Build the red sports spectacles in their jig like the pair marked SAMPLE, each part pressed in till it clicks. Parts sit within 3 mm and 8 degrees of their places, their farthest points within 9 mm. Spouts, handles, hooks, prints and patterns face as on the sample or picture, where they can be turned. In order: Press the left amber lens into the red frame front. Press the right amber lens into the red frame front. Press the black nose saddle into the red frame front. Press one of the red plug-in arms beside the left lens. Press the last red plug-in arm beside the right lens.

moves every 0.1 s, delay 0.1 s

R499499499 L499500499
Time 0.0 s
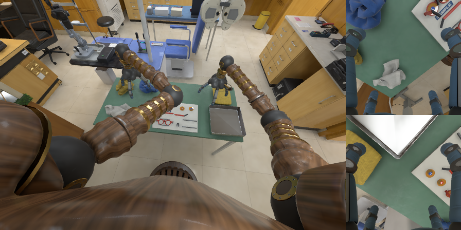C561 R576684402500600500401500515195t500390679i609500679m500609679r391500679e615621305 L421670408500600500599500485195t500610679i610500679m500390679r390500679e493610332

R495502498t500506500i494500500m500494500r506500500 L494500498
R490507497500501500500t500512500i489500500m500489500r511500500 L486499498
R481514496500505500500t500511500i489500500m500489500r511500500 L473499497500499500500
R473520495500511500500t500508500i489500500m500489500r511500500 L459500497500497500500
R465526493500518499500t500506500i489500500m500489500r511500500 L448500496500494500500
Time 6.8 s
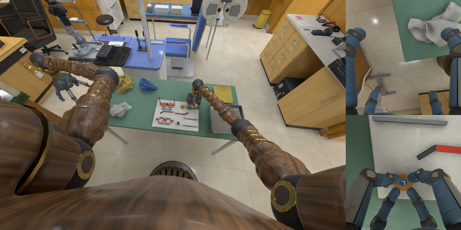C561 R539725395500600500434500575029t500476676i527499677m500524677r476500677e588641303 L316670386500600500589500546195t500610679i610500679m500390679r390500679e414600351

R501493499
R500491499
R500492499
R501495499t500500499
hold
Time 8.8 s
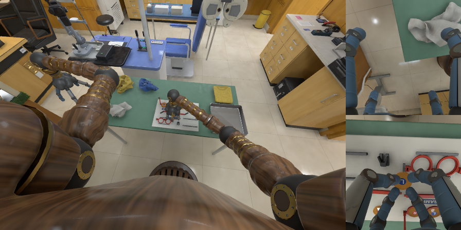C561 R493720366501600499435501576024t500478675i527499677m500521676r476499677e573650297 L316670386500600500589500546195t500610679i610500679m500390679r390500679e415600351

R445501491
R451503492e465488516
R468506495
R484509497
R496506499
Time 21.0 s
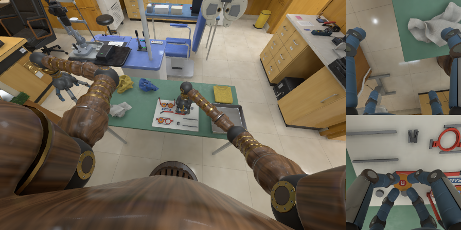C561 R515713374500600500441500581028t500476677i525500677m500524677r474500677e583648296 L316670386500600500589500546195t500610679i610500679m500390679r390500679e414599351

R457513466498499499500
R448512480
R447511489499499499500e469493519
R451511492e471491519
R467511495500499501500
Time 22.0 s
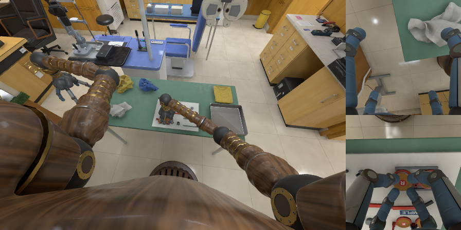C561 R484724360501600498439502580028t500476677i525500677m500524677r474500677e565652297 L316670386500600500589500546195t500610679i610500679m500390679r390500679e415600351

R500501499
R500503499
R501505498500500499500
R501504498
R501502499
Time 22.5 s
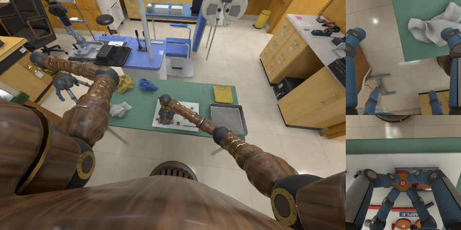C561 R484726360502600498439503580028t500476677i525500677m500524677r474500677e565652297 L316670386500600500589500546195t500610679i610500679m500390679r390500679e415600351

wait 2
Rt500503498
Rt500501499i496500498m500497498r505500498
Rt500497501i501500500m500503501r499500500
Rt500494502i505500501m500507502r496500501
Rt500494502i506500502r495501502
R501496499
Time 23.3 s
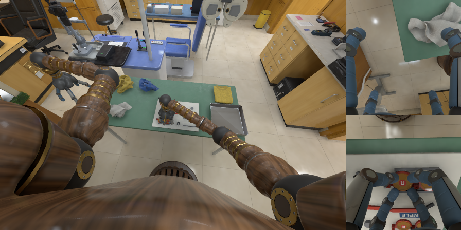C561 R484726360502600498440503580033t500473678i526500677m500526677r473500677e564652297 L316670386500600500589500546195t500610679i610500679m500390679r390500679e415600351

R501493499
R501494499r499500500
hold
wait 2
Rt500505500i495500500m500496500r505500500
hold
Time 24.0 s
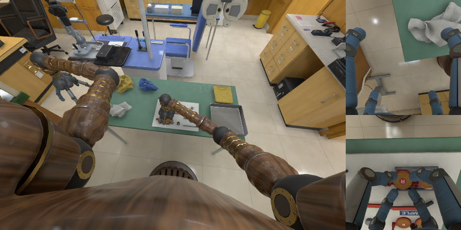C561 R484724360502600498439503580041t500470679i530500679m500530678r469500679e565651297 L316670386500600500589500546195t500610679i610500679m500390679r390500679e415600351

Rt500505500i495500500m500496500r505500500
Rt500505500i494500500m500496500r505500500
Rt500505500i495500500m500496500r505500500
Rt500505500i494500500m500496500r505500500
Rt500505500i494500500m500496500r506500500
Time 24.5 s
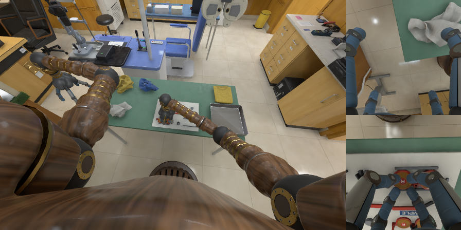C561 R484724360502600498439503580026t500479679i522500679m500524679r477500679e565651297 L316670386500600500589500546195t500610679i610500679m500390679r390500679e415600351

Rt500505500i494500500m500496500r506500500
Rt500505500i494500499m500495500r506500499
Rt500505500i494500499m500495500r506500499
Rt500504500m500495500r505500500
Rm500495500
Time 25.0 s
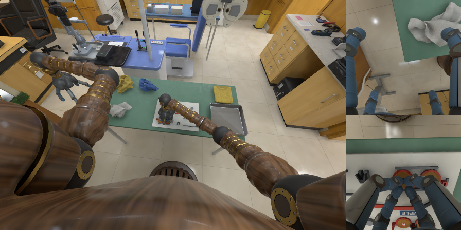C561 R484724360502600498439503580013t500486679i515500679m500518679r485500679e565651297 L316670386500600500589500546195t500610679i610500679m500390679r390500679e415600351

Rm500495500
Rt500504498i494500497m500495497r506500497
Rt500501500i499500500m500497500r501500500
Rr501500500
R501501498
R502504497t500501499
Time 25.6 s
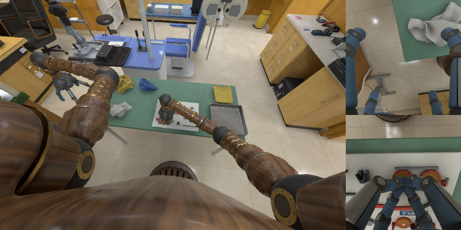C561 R484724360502600498439503580006t500487680i513500679m500513680r487500680e565651297 L316670386500600500589500546195t500610679i610500679m500390679r390500679e415600351

R502507497
R502509497m500499499r501500499
R502513497
R502516497
R502517497i499500500
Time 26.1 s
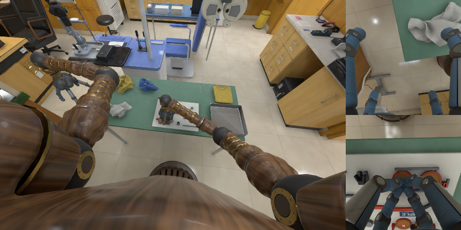C561 R484726361502600499439502580005t500487679i513500679m500512679r488500679e565652297 L316670386500600500589500546195t500610679i610500679m500390679r390500679e415600352

Ri498500500
hold
Rr502501500
Rt500502500m500499500
R502512497500500499500t500495500i505500500m500506500r495501500
R502504497t500487499i512500500m500513500r487501499
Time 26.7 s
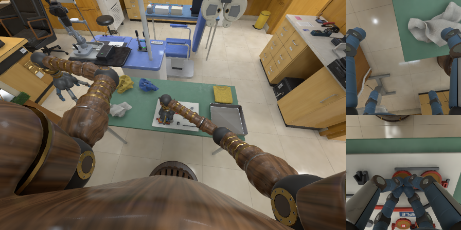C561 R484726361501600499439502579005t500488679i513500679m500512679r488500679e564652298 L316670387500600500589500546195t500610679i610500679m500390679r390500679e415600353

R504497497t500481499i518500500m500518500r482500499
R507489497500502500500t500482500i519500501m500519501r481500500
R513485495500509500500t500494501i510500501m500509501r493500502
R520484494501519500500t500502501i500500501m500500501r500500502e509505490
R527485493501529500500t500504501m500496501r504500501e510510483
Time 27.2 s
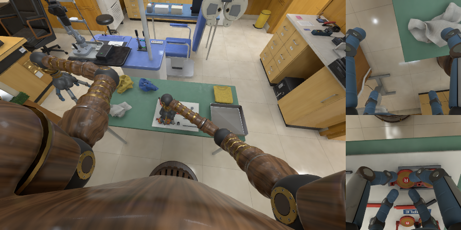C561 R487722359502600499444502583043t500469678i531500678m500531678r469500678e567653293 L316670386500600500589500546195t500610679i610500679m500390679r390500679e415599351

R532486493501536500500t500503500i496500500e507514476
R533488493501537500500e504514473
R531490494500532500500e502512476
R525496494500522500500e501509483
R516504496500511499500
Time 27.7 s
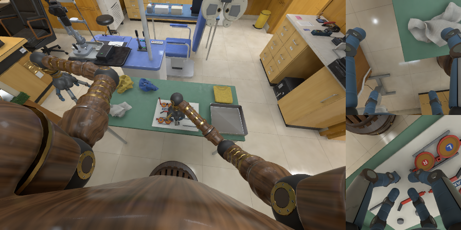C561 R502715357500600500502500600035t500473679i527500679m500527679r473500679e571661279 L316670386500600500589500546195t500610679i610500679m500390679r390500679e415599351

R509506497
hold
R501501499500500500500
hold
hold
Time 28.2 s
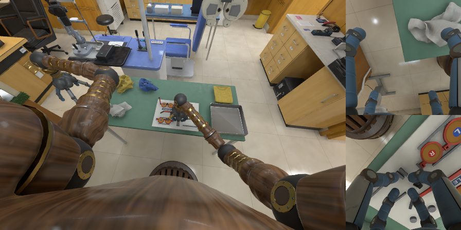C561 R507717356500600500512500599035t500473679i527500679m500527679r473500679e571663275 L316670386500600500589500546195t500610679i610500679m500390679r390500679e415599351

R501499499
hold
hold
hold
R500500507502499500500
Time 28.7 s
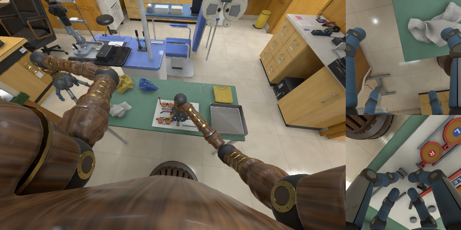C561 R507717356500600500512500599035t500473679i527500679m500527679r473500679e571663275 L316670386500600500589500546195t500610679i610500679m500390679r390500679e415599351

R500500517503497500500
R499501529506492500500
R497501535509489500500
R498500530508492500500
R499500521505495500500
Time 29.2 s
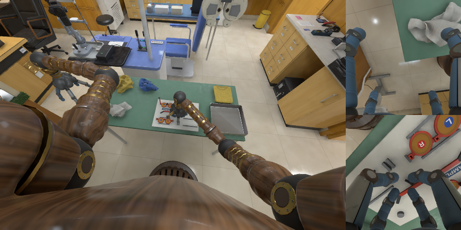C561 R506717368501600508502492600035t500473679i527500679m500527679r473500679e572660282 L316670386500600500589500546195t500610679i610500679m500390679r390500679e415599351

R500500510
hold
R500499498501500501500
hold
R501500499
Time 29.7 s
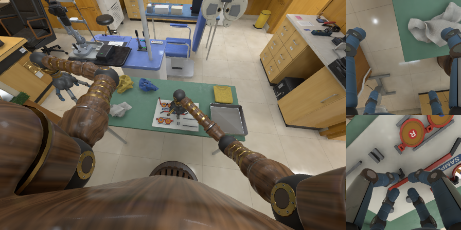C561 R505718374500599512497488599035t500473679i527500679m500527679r473500679e573658285 L316670386500600500589500546195t500610679i610500679m500390679r390500679e415599351

R501508499e501497503
R501516499
R501519499
R500517498
R501510498
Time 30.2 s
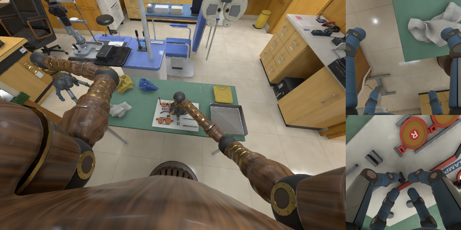C561 R505724374500599512497488599035t500473679i527500679m500527679r473500679e572658285 L316670386500600500589500546195t500610679i610500679m500390679r390500679e415600351

hold
hold
hold
Ri496500500r504500500
hold
Ri496500500r504500500
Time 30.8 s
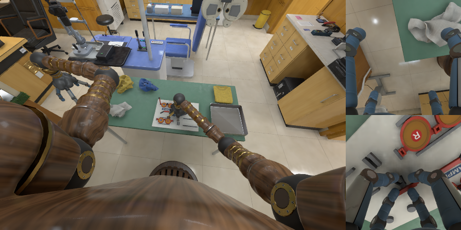C561 R505727374500599512497488599035t500473679i527500679m500527679r473500679e572659284 L316670386500600500589500546195t500610679i610500679m500390679r390500679e415600351

Ri496500500r504500500
Ri496500500r504500500
Ri496500500r504500500
Ri496500500r504500500
Ri496500500r504500500
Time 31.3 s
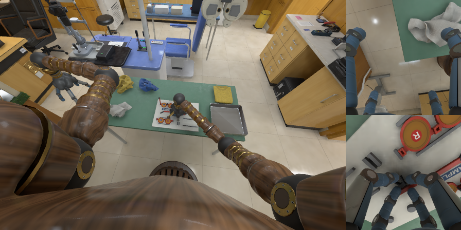C561 R505727374500599512497488599034t500473679i520500679m500527679r480500679e572659284 L316670386500600500589500546195t500610679i610500679m500390679r390500679e415600351

Ri496500500r504500500
hold
hold
Ri498500499r502499499
Ri497499499r503499499
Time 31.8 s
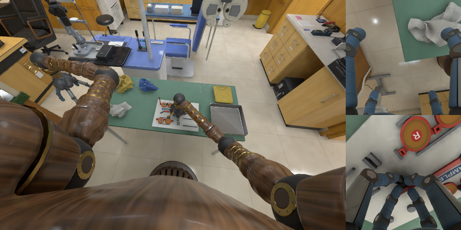C561 R505727374500599512497488599034t500473679i516500679m500527679r484500679e572659284 L316670386500600500589500546195t500610679i610500679m500390679r390500679e415600351

R501495499i496499498r504499498
R501491499i495499498r505499498
R501489499r505500498
R500490499
R501494499i495501497r505502497
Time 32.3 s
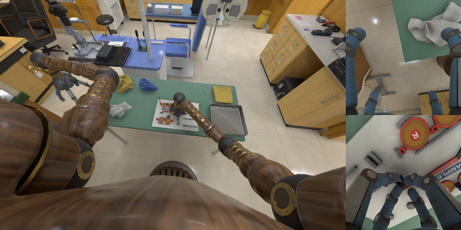C561 R505724374500599512497488599034t500473679i515499679m500527679r485499679e572659284 L316670386500600500589500546195t500610679i610500679m500390679r390500679e415600351

R501497499
hold
hold
R496497497499501500500
R490495495498501500500
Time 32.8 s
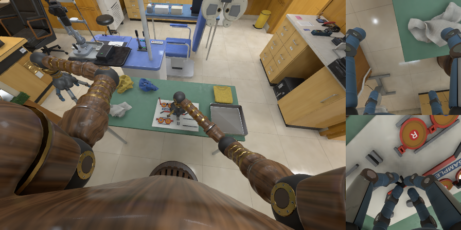C561 R505722374500599512497488599034t500473679i515500679m500527679r485501679e572658285 L316670386500600500589500546195t500610679i610500679m500390679r390500679e415600351

R479494493496503501500
R470495491492505501500
R462497488488508501500e475482532
R458498487486509501500
R460499487487508501500
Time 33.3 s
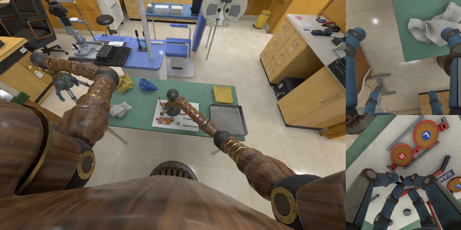C561 R494720370500600503503497600034t500473679i515500679m500527679r485501679e564654294 L316670386500600500589500546195t500610679i610500679m500390679r390500679e415600351

R466500488490506500500
R479504492494503500500
R491506496498501501500
R498505497
hold
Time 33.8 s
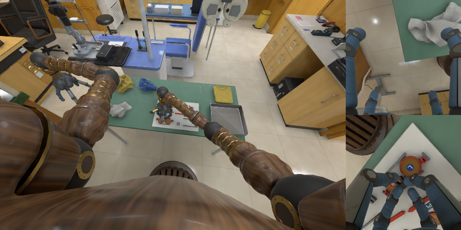C561 R477722364499599484515516598034t500473679i515500679m500527679r485501679e552648302 L316670386500600500589500546195t500610679i610500679m500390679r390500679e416600351

R501499499
hold
hold
R501502499
R501505499
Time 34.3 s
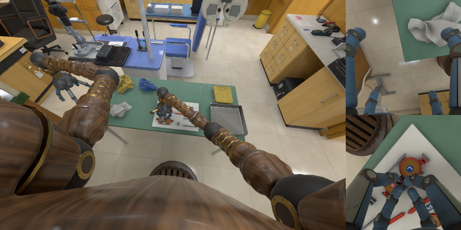C561 R476722364499599484515516598034t500473679i515500679m500527679r485501679e552648301 L316670386500600500589500546195t500610679i610500679m500390679r390500679e415600351

R501506498
R501505498
hold
hold
hold
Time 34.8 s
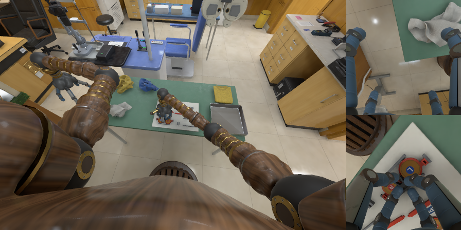C561 R476725364499599484515516598034t500473679i515500679m500527679r485501679e551648301 L316670386500600500589500546195t500610679i610500679m500390679r390500679e415600351

Ri504500500r496500500
hold
Ri504500500r496500500
R501499499i504500500r496500500
Ri504500500
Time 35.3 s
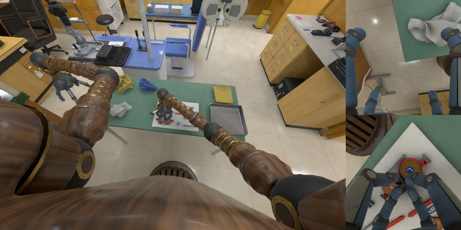C561 R476725364499599484515516598034t500473679i518500679m500527679r482501679e552648301 L316670386500600500589500546195t500610679i610500679m500390679r390500679e415600351

Rr497499500
hold
hold
hold
R501495498503499500500
R501490498507499500500
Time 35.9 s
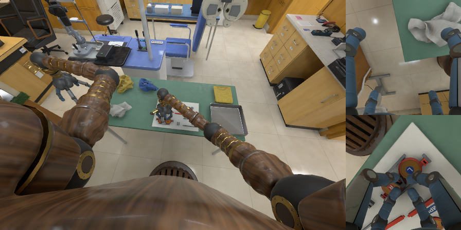C561 R476725364499599484515516598034t500473679i522500679m500527679r478500679e552648301 L316670386500600500589500546195t500610679i610500679m500390679r390500679e415600351

R501490497510499500500
R501492496511499499500
R501495497508499499500
R500498499
hold
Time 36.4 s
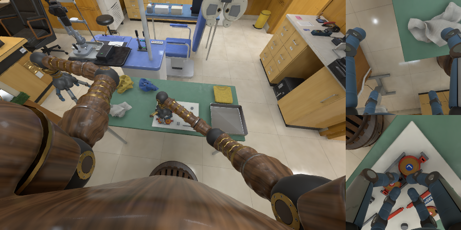C561 R476721364499600500513500599034t500473679i522500679m500527679r478500679e556653295 L316670386500600500589500546195t500610679i610500679m500390679r390500679e415600352

hold
Rt500502500i498500500m500497500r502500500
Rt500505500i496500500m500495500r504500500
Ri496500500m500494500r505500500
Rt500505500i495500500m500494500r505500500
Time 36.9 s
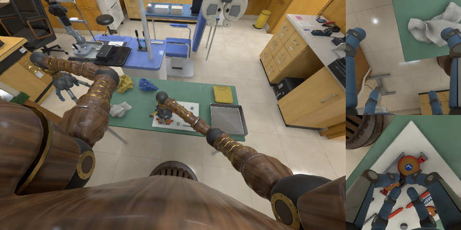C561 R476721364500600500513500599030t500475679i521500679m500525679r479500679e556653295 L316670386500600500589500546195t500610679i610500679m500390679r390500679e415600351

Rt500505500i495500500m500494499r505500500
Rt500505500i495500500m500494499r505500500
Rt500505500i495500500m500494500r505500500
Rt500505500
Rt500505500m500495500
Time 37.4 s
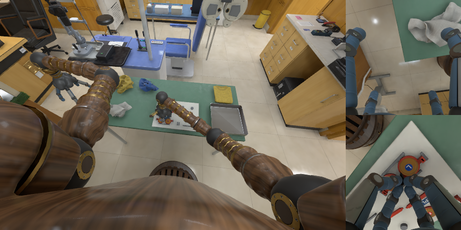C561 R476721364500600500513500599012t500484679i513500679m500516679r487500679e556653295 L316670386500600500589500546195t500610679i610500679m500390679r390500679e415600351

Rt500503498i495500497m500495497r505500497
Rt500508495i487500492m500486492r513500492
Rt500502500i500499500m500498500r499500500
Rt500501501i501500501r499500501
R501502498i501500501r499500501
R501506498
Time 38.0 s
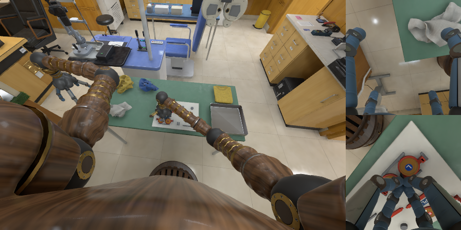C561 R476721364499600500513500599007t500487679i512500679m500513680r488500679e556653295 L316670386500600500589500546195t500610679i610500679m500390679r390500679e415600351

R500508499
R500507499
R501510499e499498504
R501513499m500499499
R501515499
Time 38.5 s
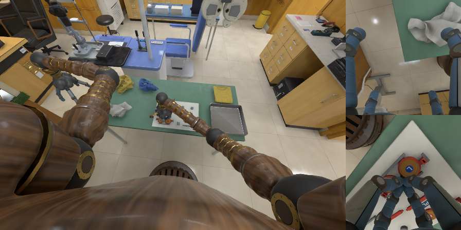C561 R476724364499600500513500599006t500488679i512500679m500513680r488500679e555653296 L316670386500600500589500546195t500610679i610500679m500390679r390500679e415600352

R500517499t500501500
R500517499
hold
Rm500498499r502500500
hold
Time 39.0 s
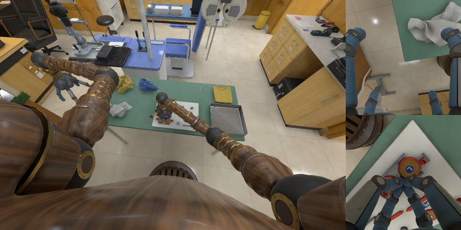C561 R476724365499600500512500599005t500488678i512500679m500513679r487500679e555653297 L316670387500600500589500546195t500610679i610500679m500390679r390500679e414600353

R501515499t500497501i503500500m500502499r499500500
R501508499t500490501i510500500m500508499r492500500
R500500499t500484500i516500500m500513499r486500500
R500493502500502500500t500483501i515500500m500510500r484500501
R501488505501505500500t500485502i506500501m500506501r491500501
R503486512501513500500t500495501i500500501r498500501
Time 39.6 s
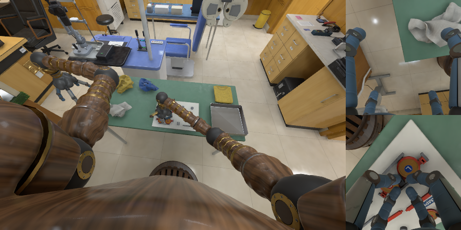C561 R476723364500600499514501599029t500475678i525500678m500523678r476500678e555652296 L316670386500600500589500546195t500610679i610500679m500390679r390500679e415599351

R503488519500523500500t500503500r502500500
R503489526500533500500t500506500
R503491529500538500500e486484518
R503493528501534500500
R503495526501527500500
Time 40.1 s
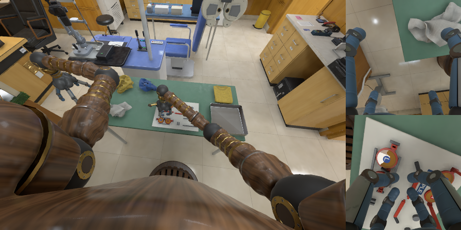C561 R477718377500600499558501581031t500474679i525500679m500525679r474500679e550648302 L316670386500600500589500546195t500610679i610500679m500390679r390500679e415600352

R502501517501516500500
R502505508501506500500
R501505502
R501501500
hold
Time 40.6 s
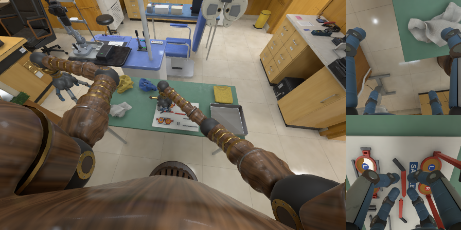C561 R478719385500600500578500563030t500475679i525500679m500525679r475500679e546644306 L316670386500600500589500546195t500610679i610500679m500390679r390500679e415600351

hold
R501508499
R501517498
R501520498
R502518499
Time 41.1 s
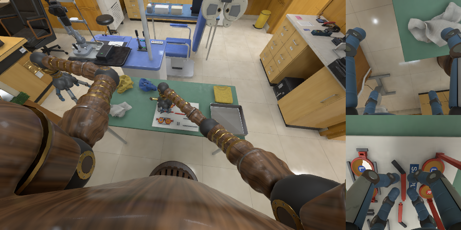C561 R478724385500600500578500563030t500475679i525500679m500525679r475500679e546644305 L316670386500600500589500546195t500610679i610500679m500390679r390500679e415600351

R501510499
hold
hold
hold
Rt500503500i497500500m500497500r502500500
Rt500505500i495500500m500495500r505500500
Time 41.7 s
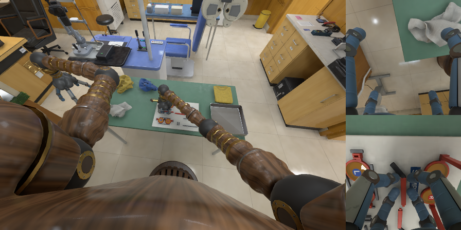C561 R478727385500600500578500563030t500475679i525500679m500525679r475500679e545644305 L316670386500600500589500546195t500610679i610500679m500390679r390500679e415600351

Rt500505500i495500500m500495500
Rt500505500i494500500m500495500r505500500
Rt500505500i494500500m500495500r505500500
Rt500505500i494500500m500495500r505500500
Rt500501500i499500499m500499500r505500500
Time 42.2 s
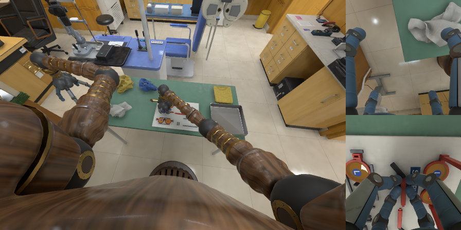C561 R478727385500600500578500563016t500483679i518500680m500518680r481500679e545644305 L316670386500600500589500546195t500610679i610500679m500390679r390500679e415600351

Rr506500499
Rt500499499m500500499r506500499
Rr507500499
Rr507500499
Rr508501499
Rm499499500
Rt500503498i494500497m499495497r508501495
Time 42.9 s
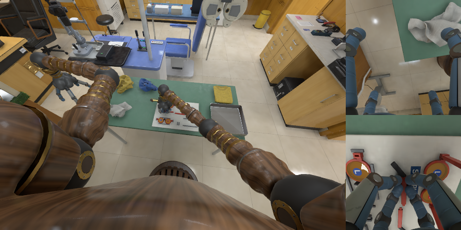C561 R478727385500600500578500563016t500482679i519500679m501518679r487499681e545644305 L316670386500600500589500546195t500610679i610500679m500390679r390500679e415600351

Rt500506497i490500495m499490495r512501492
hold
hold
Rt500500501i496498498m497496498r507503496
Rt500502499i493498496m497493496r510503494
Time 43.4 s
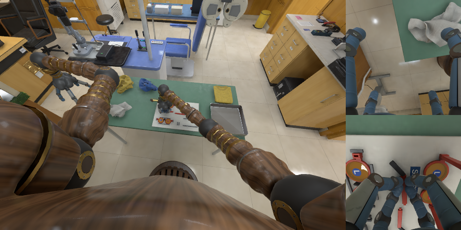C561 R478727385500600500578500563010t500486677i516502678m503516678r489497680e545644305 L316670386500600500589500546195t500610679i610500679m500390679r390500679e415600351

Rt500503498
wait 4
R501499498
R501498498
R501496499
R501493499
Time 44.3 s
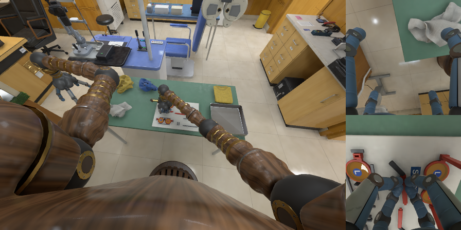C561 R478727385500600500578500563011t500485677i515502678m504516678r489497679e545645305 L316670386500600500589500546195t500610679i610500679m500390679r390500679e415600351

R501491499
R501490499
R501490499
R501493499
hold
